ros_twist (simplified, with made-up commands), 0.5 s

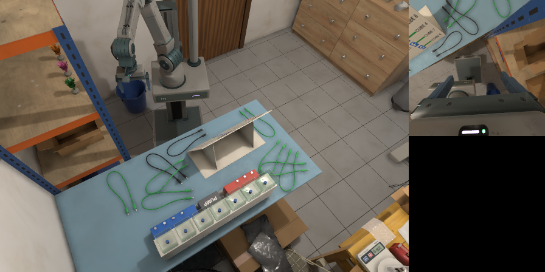R 376 -167 395, 0 0 -100, 0 -100 0, 110. Base. Camera 1215 17 1266, -53 9 -84, 14 99 2

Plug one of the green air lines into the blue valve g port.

twist: {linear: {x: 0.001, y: 0.000, z: -0.001}, angular: {x: 0.00, y: 0.00, z: 0.00}}
gripper: {position: 0.110}
cmd_vel: {linear: {x: 0.133, y: 0.016}, angular: {z: 0.484}}
